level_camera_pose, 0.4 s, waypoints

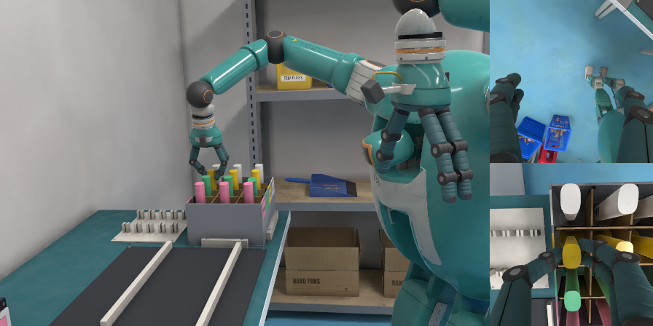R -114 350 1406, 5 97 23, 99 -2 -14, 18, tips 0 -18 145, 12 17 146, -12 17 147. L 217 181 655, 0 100 0, -34 0 94, 126, tips 0 75 145, 12 -74 147, -12 -74 147. Base. Camera 497, -1 23 97, 100 5 0
R472588601505597523599498486018t500500500i500500500m500500500 L554545414500600500466500594126t500500500i500500500m500500500 B500500500

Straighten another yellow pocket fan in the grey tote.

R471588601505597525599498486003t500505499i500498500m500495499
